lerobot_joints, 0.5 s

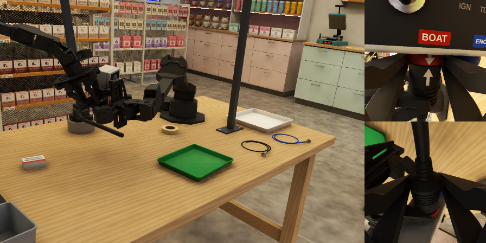R joints 65 -4 110 9 43 -64, 225 -70 179, 13 52 -85, -80 -45 -40, 33. L joints 54 56 44 84 113 -5, 205 -41 183, -97 -23 -3, 0 13 -99, 36. Camera 1154 -553 477, -69 65 -32, 66 75 8
{"right_j1.pos": 64.6, "right_j2.pos": -4.4, "right_j3.pos": 109.8, "right_j4.pos": 9.0, "right_j5.pos": 43.2, "right_j6.pos": -64.3, "right_grip.pos": 50, "left_j1.pos": 53.5, "left_j2.pos": 56.4, "left_j3.pos": 44.3, "left_j4.pos": 83.8, "left_j5.pos": 112.6, "left_j6.pos": -4.7, "left_grip.pos": 55}

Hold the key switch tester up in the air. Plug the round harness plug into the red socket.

{"right_j1.pos": 64.7, "right_j2.pos": -4.9, "right_j3.pos": 110.0, "right_j4.pos": 8.9, "right_j5.pos": 43.3, "right_j6.pos": -64.3, "right_grip.pos": 43, "left_j1.pos": 53.7, "left_j2.pos": 56.4, "left_j3.pos": 43.7, "left_j4.pos": 83.9, "left_j5.pos": 112.4, "left_j6.pos": -4.1, "left_grip.pos": 48}
